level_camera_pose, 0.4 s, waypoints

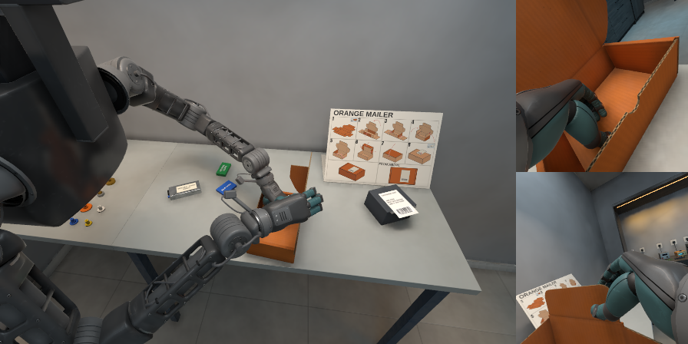R 104 481 458, 45 44 78, 85 -48 -22, 33, tips 15 24 124, 21 71 125, 4 72 125, -13 70 122. L 41 739 593, -3 100 -6, -74 2 67, 29, tips 16 -25 124, 21 -69 125, 4 -69 125, -12 -69 122. Base. Camera 1607, -2 66 75, 100 2 0
R526620365545544578585452478033t500500500i500500500m500500500r500500500 L510685398497600494426502567029t500500500i500500500m500500500r500500500 B500500500

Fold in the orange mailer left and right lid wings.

R526621366545544577585452478020t500508500i500493500m500493500r500492500 L509687399496600495426500567033t498503500m500497502
